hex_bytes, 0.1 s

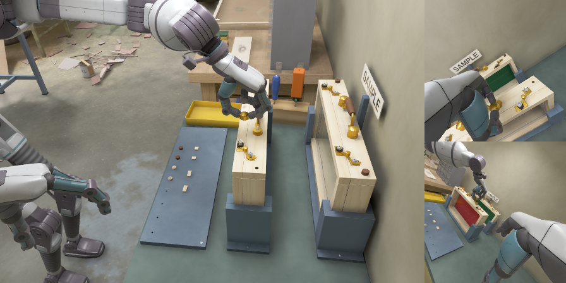R -281 436 360, 27 96 11, 90 -29 33, 119, tips 21 -14 152, 30 130 154, 6 130 155. L 54 486 716, -2 100 1, -99 -2 15, 8, tips 24 -37 133, 27 -76 136, 9 -56 79. Base. Camera 783, -4 62 79, 100 6 0

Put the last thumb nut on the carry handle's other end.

8008008008008008000008008008008008008008008008007E9788843800800800FFF800800800800800800800800800800800800
